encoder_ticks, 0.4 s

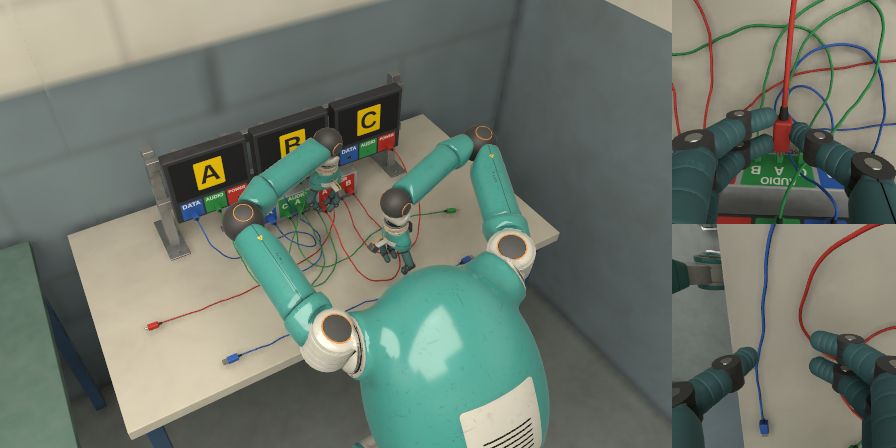R joints 127 55 -75 136 107 -91 102, 317 -87 915, 3 -11 -99, 99 10 2, 40, tips 0 -29 145, 12 28 146, -12 27 147. L joints 131 43 -76 86 100 -96 -16, 536 17 989, 12 2 -99, -4 100 2, 9, tips 0 12 145, 12 -14 146, -12 -14 146. Torso joints 373. Base. Camera -528 534 2087, 63 -33 -70, -48 -88 -2
3490,2677,1196,3595,3264,1015,3214,40,0,-29,145,12,28,146,-12,27,147,3536,2542,1186,3024,3188,959,1864,9,0,12,145,12,-14,146,-12,-14,146,373,0,0,2048

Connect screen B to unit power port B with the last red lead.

3510,2653,1199,3627,3291,1033,3357,39,0,-29,146,12,28,146,-12,28,147,3536,2542,1186,3025,3187,959,1865,0,0,-1,140,12,-1,142,-12,-4,142,373,0,0,2048
